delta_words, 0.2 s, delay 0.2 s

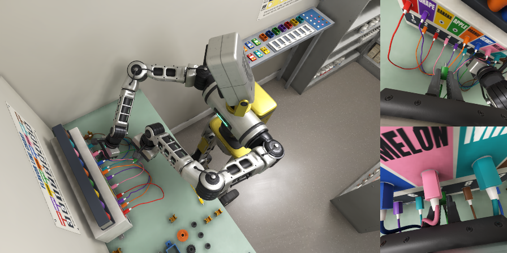R -380 1214 470, -50 80 -33, -56 -1 83, 14. L -179 1053 413, -42 89 -18, -69 -18 71, 14. Base. Camera 1277, 4 88 48, 100 -5 0

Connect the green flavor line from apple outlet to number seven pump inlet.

R left 4 near 2 tipright 1 close 14 L left 2 down 1 near 1 tipaway 0 close 14 B500500500
